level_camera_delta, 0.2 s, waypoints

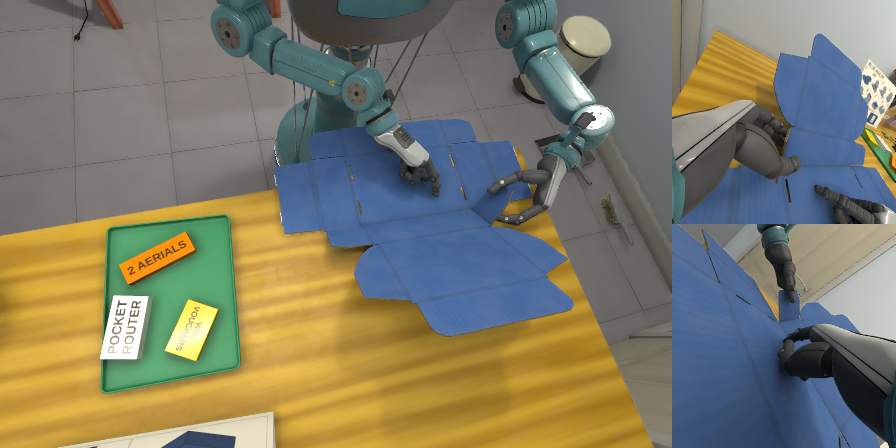R 235 641 314, 19 89 -41, 71 -41 -58, 0, tips 33 79 94, 29 110 121, 6 41 64. L 390 569 256, -94 33 -12, -21 -25 95, 34, tips 16 -27 124, 20 -80 126, 5 -70 125. Base. Camera 1449, 12 94 32, 99 -12 0

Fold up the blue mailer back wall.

R497513501502500504500t500494506i503489503m500500500 L497498507489499498485t500499500i501508499m500500500 B500500500
